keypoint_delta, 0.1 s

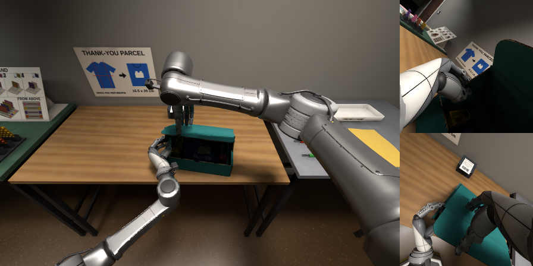R -70 410 487, -5 94 -34, 13 34 93, 102, tips 9 -9 133, 25 110 135, 7 109 136, -11 110 132. L -140 516 521, 31 7 95, 94 15 -31, 0, tips 18 -45 133, 25 -59 135, 6 -58 134, -11 -51 130. Base. Head 0 42. Camera 1445, 0 67 74, 100 0 0

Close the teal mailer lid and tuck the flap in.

R500502499501502507500498499t501502501i500500500m500499500r500500500 L500500500500499500500499500t495471485i496517492m500506497r500499500 B500500500
